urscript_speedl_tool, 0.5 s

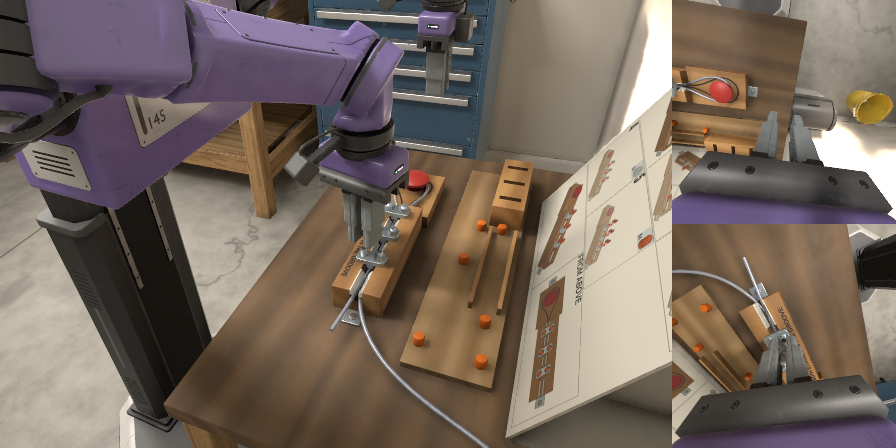R 16 394 502, 1 100 0, -79 1 61, 12. L 152 329 809, 0 100 0, 43 0 90, 20. Base. Camera 472, -3 60 80, 100 5 0

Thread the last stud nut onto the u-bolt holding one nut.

speedl(in_tool([0.015, 0.001, 0.026, -0.01, 0.00, 0.00]), a=5) # right
rq_move(255) # right
speedl(in_tool([0.000, 0.000, 0.000, 0.00, 0.00, 0.00]), a=5) # left
rq_move(200) # left
set_base([0.000, 0.000, 0.000])
